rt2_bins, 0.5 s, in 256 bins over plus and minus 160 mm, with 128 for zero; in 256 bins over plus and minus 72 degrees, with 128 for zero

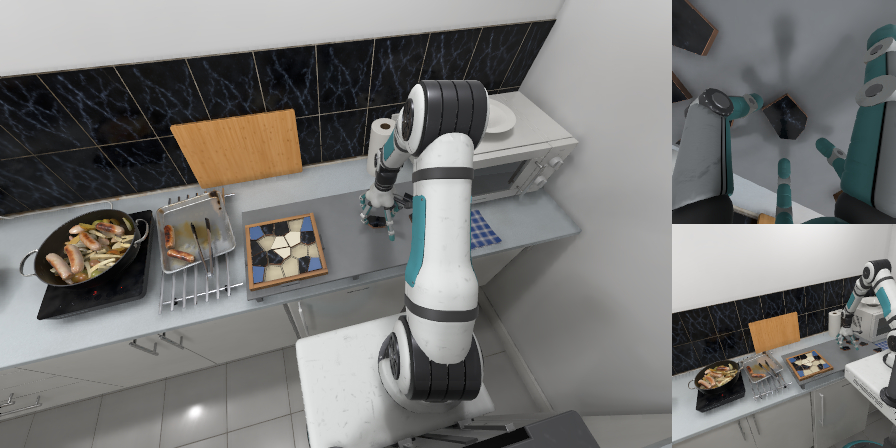R 576 -127 106, 0 0 -100, 24 97 1, 87, tips 0 -52 146, 112 -37 129, 30 42 147, -30 42 146, -111 -36 131. Base. Camera 14 168 898, 57 -14 -81, -24 -97 0

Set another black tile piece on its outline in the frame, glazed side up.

0 128 130 113 128 128 128 150 128 137 128 128 128 128 122 120 128 133 120 128 128 128 128 128 128 128
